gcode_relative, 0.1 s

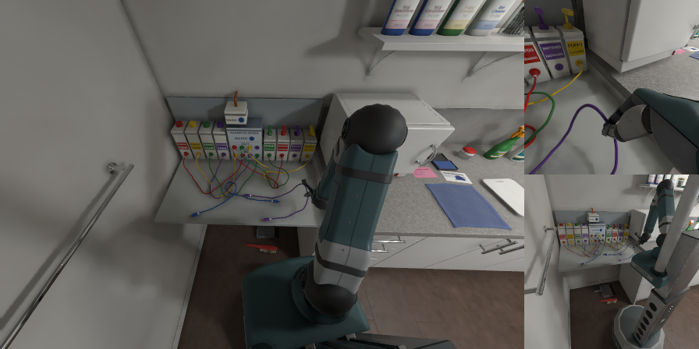R 463 -143 933, 42 35 -84, 40 -90 -18, 0, tips 14 43 124, 17 51 126, 6 45 63. Base. Head -10 49. Camera 16 160 1660, 64 -11 -76, -17 -99 0

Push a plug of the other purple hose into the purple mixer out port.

G91 G1 X-3.8 Y-7.6 Z-8.0 A-0.2 B0.2 C-1.0 S0.5
